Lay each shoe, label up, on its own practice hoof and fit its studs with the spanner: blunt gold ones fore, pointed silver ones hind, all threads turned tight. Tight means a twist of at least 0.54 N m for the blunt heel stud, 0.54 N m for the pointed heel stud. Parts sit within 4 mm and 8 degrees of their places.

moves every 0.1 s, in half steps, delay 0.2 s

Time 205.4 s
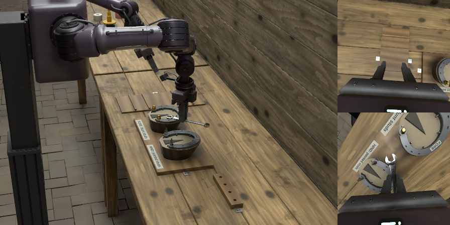C526 R518723686500600500543501590014e505618621 L490713785541591510525499403044e395627805

R487528539502484500500
R489536519502490500500
R492534503
R494524496
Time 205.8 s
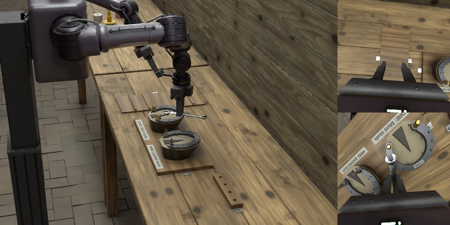C526 R515726700499600500530501595014e504621635 L490713785541591510525499403044e395627805

R494512496
R496504498
hold
R498498498500498500500
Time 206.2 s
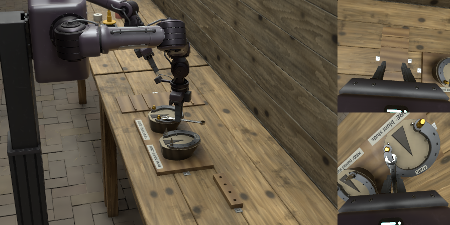C526 R514732701499600500528500596014e504625637 L490712784541591510525499403044e395627805

hold
hold
hold
hold
